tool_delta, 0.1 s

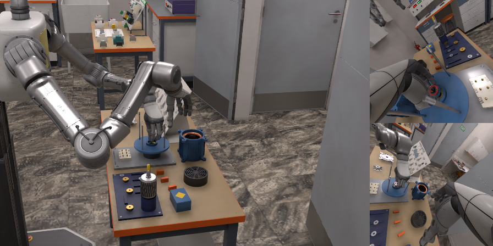R -10 656 1425, 0 100 0, 43 0 90, 104, tips 9 -10 133, 25 112 135, 7 113 135, -11 113 131. L -114 856 1658, 0 100 0, -50 0 86, 27, tips 15 -27 134, 26 -71 136, 7 -71 135, -11 -47 60. Base. Camera 963, 2 43 90, 100 -4 0

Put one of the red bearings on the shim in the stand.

R500500500t500500500i500500500r500500500 L500501502501500500485t501486496i499508498m500504499r500501500 B500500500
